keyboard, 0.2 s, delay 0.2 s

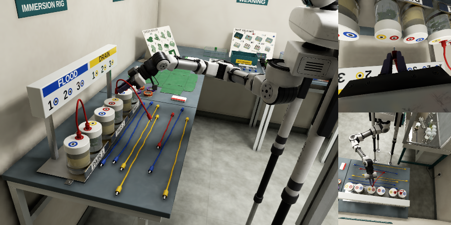R -183 464 1032, -77 63 -9, 21 11 -97, 13. Camera 668, 4 48 88, 100 -8 0

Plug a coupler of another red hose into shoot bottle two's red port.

> a5 f4 w1 x13
